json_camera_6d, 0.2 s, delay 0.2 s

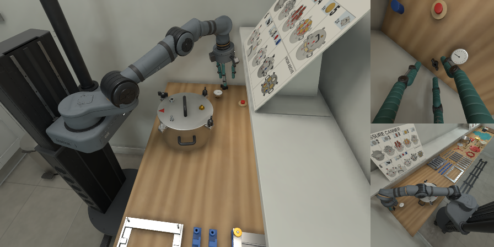R 224 -246 1113, 22 59 77, -27 80 -54, 64. Base. Camera 712, -4 -70 -72
{"arm": {"position": [0.224, -0.246, 1.113], "rotation": [0.936, 0.087, -0.340, -0.270, 0.799, -0.537], "gripper": 0.064}, "base": [0.000, 0.000, 0.000]}

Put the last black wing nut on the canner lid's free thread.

{"arm": {"position": [0.225, -0.244, 1.132], "rotation": [0.969, -0.131, -0.211, -0.024, 0.795, -0.606], "gripper": 0.064}, "base": [0.000, 0.000, 0.000]}
